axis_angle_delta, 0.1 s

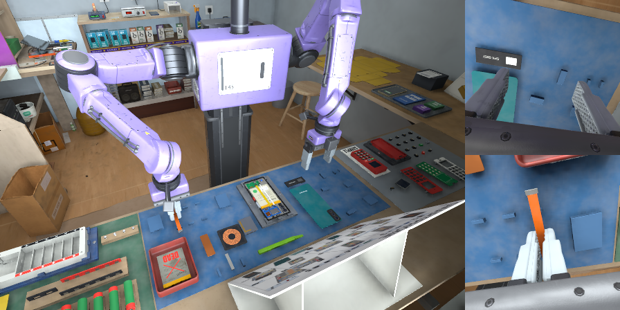R 460 -320 30, 0 0 -100, 13 -99 0, 9. L 413 159 73, 0 -1 -100, -12 99 -1, 82. Base. Camera 954 -294 618, -75 22 -62, 28 96 0

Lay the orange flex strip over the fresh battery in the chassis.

right position: -0.1 3.5 1.8; gripper: 0.8
left position: 0.0 0.0 0.0
base: 0.0 0.0 0.0
